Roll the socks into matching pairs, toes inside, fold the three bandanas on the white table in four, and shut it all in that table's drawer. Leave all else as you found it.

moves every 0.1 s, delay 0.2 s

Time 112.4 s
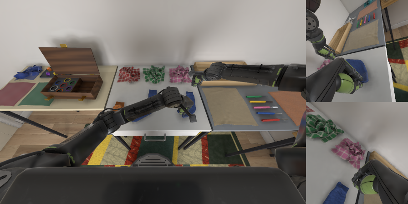C555 R569623375500600501500499600000t515547623i522553626m504548624r487550622l473553609e613543295 L543623322500600499417500444000t515463626i523452625m504452626r487453622l472451609e452603297 E500555

R488489498t500499500m500502501 L490489501
R489491497t500499500i500497499m499502501 L491491500
R493495498 L494495500
R497498499i500497499
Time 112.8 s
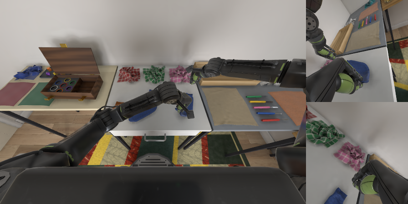C555 R565617375500600500500500600000t515546623i521554626m504549625r487550622l473553609e612540296 L540617323500600499417500444000t515463626i523452625m504452626r487453622l472451609e451601298 E500555

hold
hold
Rt500499499
hold
R499501498500501500500t500498500i500498500m500502501r500501500
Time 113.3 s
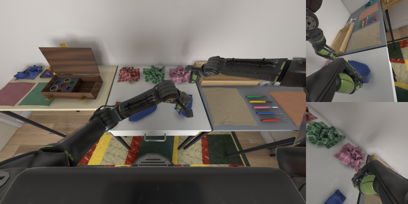C555 R564616374500600500500500600000t514546623i522554626m503549625r487550622l473553609e612540296 L539616323500600499417499444000t515463626i523452625m504452626r487453622l472451609e450600299 E500555

R499503495500502500500t500491501i501506501m499509502r500508500l499507501
R499505492500502500500t500480502i502516501m498518502r500513500l498515501
R499506491500502500500t500475501i500520500m500521501r500516500l499516500
R499506490500503500500i499516500m501515499r500517500l501514499
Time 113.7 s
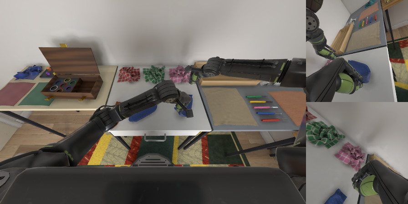C555 R564617373500600500502500600000t514541623i523556627m503554626r487554622l472557610e612540296 L539616323500600499417499444000t515463626i523452625m504452626r487453622l472451609e450600299 E500555

R498508489500503500500t500491500i498508499m502509499l501510499
R498509489500504500500e500500500
R498510489500504500500
R498511489500504500500i500500499
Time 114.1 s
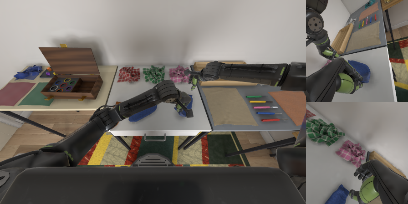C555 R564620369500600500506500600039t514519624i522574627m503573626r487573622l472574609e613541295 L539616323500600499417499444000t515463626i523452625m504452626r487453622l472451609e450600299 E500555

R499513488500505500500
R499513489500505500500t501501500
R498514489500504500500m500499500
R498515490500504499500
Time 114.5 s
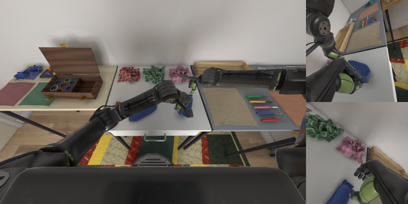C555 R563624365500600500513500599040t514519624i521574625m504574626r487574622l472576609e614543295 L539616323500600499417499444000t515463626i523452625m504452626r487453622l472451609e450600299 E500555

R499515491500504499500
R498515494500504500500
R498514496
R499512498500501500500
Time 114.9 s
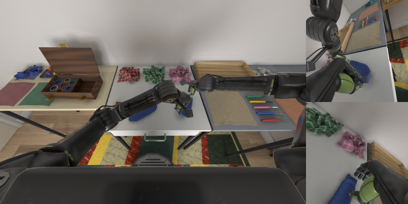C555 R563631361500600500519500598039t515520624i521574625m504573626r487574622l472576609e613547295 L539616323500600499417499444000t515463626i523452625m504452626r487453622l472451609e450600299 E500555

R499511499
R499511499
R500510499e498502502
R500508499e498500502
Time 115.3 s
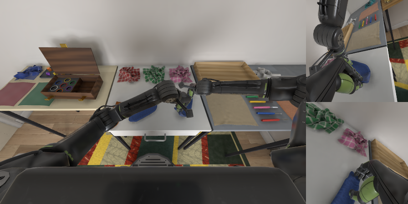C555 R563636361500600500520500598039t515520624i521574625m504573626r487574622l472576609e612550296 L539616323500600499417499444000t515463626i523452625m504452626r487453622l472451609e450600299 E500555

hold
R499502499
hold
hold
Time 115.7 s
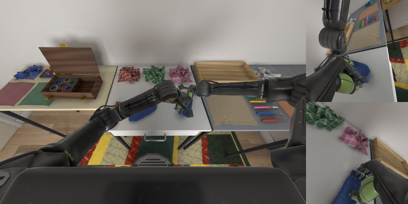C555 R563638361500600500520500598039t515520624i521574625m504573626r487574622l472576609e612551297 L539616323500600499417499444000t515463626i523452625m504452626r487453622l472451609e450600299 E500555

hold
R499501499
R499503499
R499503499
R499503499
R499503499
R499504499
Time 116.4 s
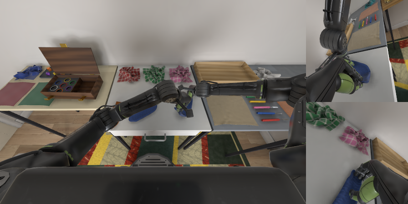C555 R563639361500600500520500598039t515520624i521574625m504573626r487574622l472576609e611551297 L539616323500600499417499444000t515463626i523452625m504452626r487453622l472451609e450600299 E500555

hold
Ri499500500m500501500
hold
hold
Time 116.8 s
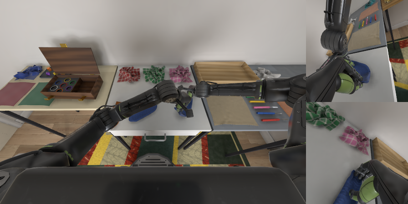C555 R563640361500600500520500598038t515520624i521573625m504573625r487574622l472576609e611552298 L539616323500600499417499444000t515463626i523452625m504452626r487453622l472451609e450600299 E500555

hold
R500504499t500505500i500495500m500496500r500494500l500495500
hold
R500503498m500495500r500494500l501495500
Rt500504500i500495500m500496500r500494500l501495500
Rt500504500m500496500r500494500l500495500
Rt500504500i500495500m500496500r500494500l500495500
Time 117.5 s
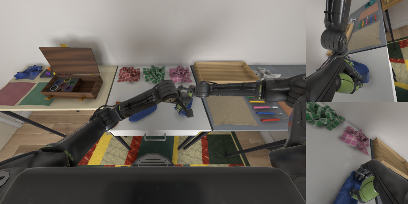C555 R563640361500600500520500598031t515524624i521569625m504569625r487568622l472571609e611552298 L539616323500600499417499444000t515463626i523452625m504452626r487453622l472451609e450600299 E500555

Rt500504500i500495500m500496500r500494500l500495500
Rt500504500i500495500m500496500r500494500l500495500
Rt500505500i500495500m500496500r500494500l500495500
Rt500505500i500495500m500496500r500494500l500495500
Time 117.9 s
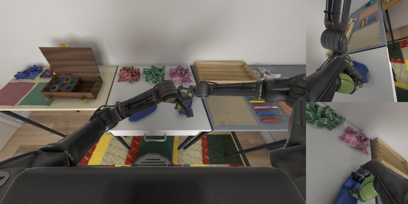C555 R563640361500600500520500598022t515527624i521564625m504564625r487561622l472565609e611552298 L539616323500600499417499444000t515463626i523452625m504452626r487453622l472451609e450600299 E500555

Rt500505500i500495500m500496500r500494500l500495500
Rt500505500i500495500m500496500r500494499l500495500
Rt500505500i500495500m500496500r500494499l500495500
Rt500505500i500495500m500496500r500495500l500495500
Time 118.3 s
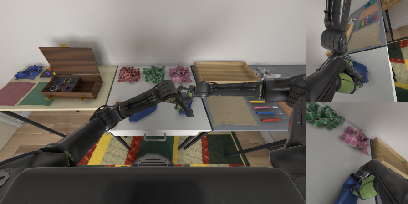C555 R563640361500600500520500598012t515532624i521558625m504559625r487554622l472559609e611552298 L539616323500600499417499444000t515463626i523452625m504452626r487453622l472451609e450600299 E500555

Rt500506500i500495500m500496501l500494500
Rt500506499i500494499m500496500
Rt500507499i500493498m500495500l501497500
Rt500504499m500494500
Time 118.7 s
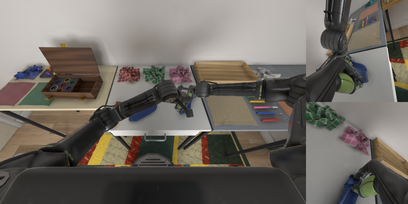C555 R563640361500600500520500598003t515536625i521553626m504554625r487547622l472552609e611552298 L539616323500600499417499444000t515463626i523452625m504452626r487453622l472451609e450600299 E500555

Ri500497499
Rt501510497i500495498m500499499
R500503498t501517495i499491497m501498498
Rt502523492i499488496m501496497
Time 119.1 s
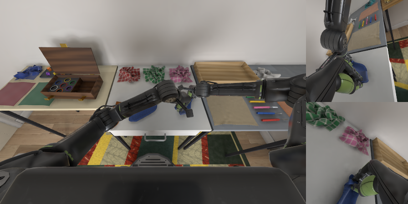C555 R563639361500600500520500598000t515536626i521552626m504549626r487547622l473549609e611552298 L539616323500600499417499444000t515463626i523452625m504452626r487453622l472451609e450600299 E500555

hold
hold
R500504499t502522492i498488495
Rm500494497
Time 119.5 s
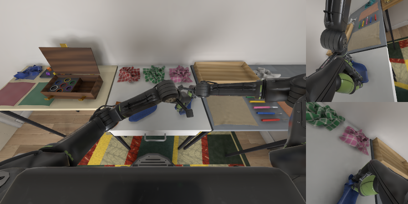C555 R563640361500600500520500598000t515538625i523551626m504551626r487547622l473549609e611552298 L539616323500600499417499444000t515463626i523452625m504452626r487453622l472451609e450600299 E500555

R500503498
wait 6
R500504499
hold
hold
R500503499
hold
hold
hold
R500497499 L499500498
R500491499 L499500497501500500500
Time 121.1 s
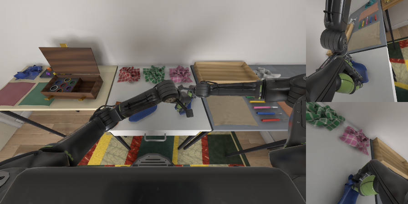C555 R563640361500600500520500598000t515538625i523551626m503550625r487547622l473549609e611552298 L539616323500600499417499444000t515463626i523452625m504452626r487453622l472451609e450600299 E500555

R499485501500499500500 L499500496
R498482501500497500500 L498500496
R498480502500497499500 L497499497
R498479503500497499500e503485497 L496499498
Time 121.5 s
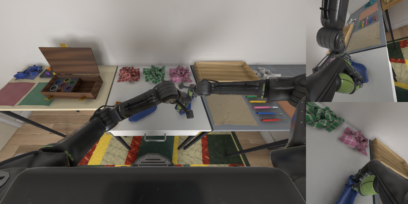C555 R563636361500600500520500598000t515538625i523551626m503550625r487547622l473549609e612550297 L539616322500600500417500444000t515463626i523452625m504452626r487453622l472451609e450600299 E500555

R497478504500497500500e500484499 L494499499
R495478505500497500500 L492498500
R491480505500496500500 L489498501
R488480506500496500500 L487496502
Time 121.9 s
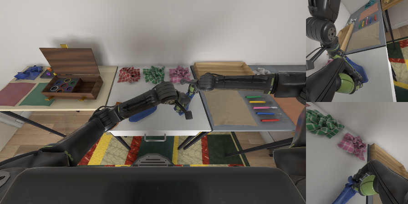C555 R562628363500600500515500599000t515538625i523551626m503550625r487547622l473549609e613545296 L537616322500600500417500444000t515463626i523452625m504452626r487453622l472451609e448601299 E500555

R486484506500497500500 L485497503
R486487506500497500500 L485497503
R487489506 L486498503
R489491505500498500500 L488498502
